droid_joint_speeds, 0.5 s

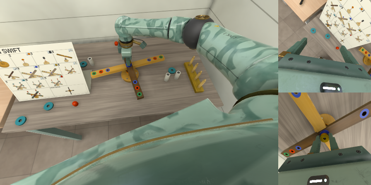R joints 76 21 -89 63 105 -93 4, 555 -151 135, 1 0 -100, -92 38 0, 27. L joints 68 81 -59 132 94 -104 -77, 419 383 333, 47 18 -86, 35 -94 -1, 110. Torso joints 420. Base. Camera 99 -25 638, 43 -18 -89, -39 -92 0

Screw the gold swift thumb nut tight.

[0.06, 0.00, -0.12, -0.01, 0.07, 0.07, 1.99, 1.00, 0.00, 0.00, 0.00, 0.00, 0.00, 0.00, 0.00, 0.00, 0.000, 0.000, 0.000, 0.000]
